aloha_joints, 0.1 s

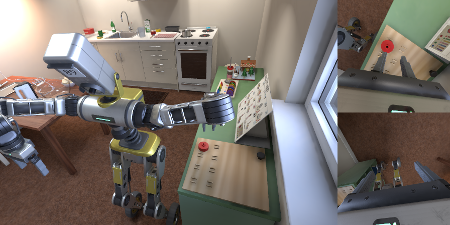R joints 116 44 -91 112 -66 98 -111, 373 -155 306, 0 0 -100, 0 -100 0, 110. L joints -33 122 -129 132 -102 -56 1, -159 416 159, -12 -4 -99, -32 95 0, 38. Torso joints 432. Base. Camera 595 524 831, -74 -32 -59, -33 94 -10
[-0.582, 2.128, -2.245, 2.310, -1.782, -0.970, 0.026, 0.35, 2.018, 0.766, -1.589, 1.950, -1.159, 1.719, -1.929, 1.00, 0.432, 0.000, 0.000, 0.000]

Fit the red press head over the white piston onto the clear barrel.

[-0.529, 1.946, -2.240, 2.303, -1.592, -1.069, -0.131, 0.35, 2.018, 0.766, -1.589, 1.948, -1.159, 1.719, -1.930, 1.00, 0.431, 0.000, 0.000, 0.000]
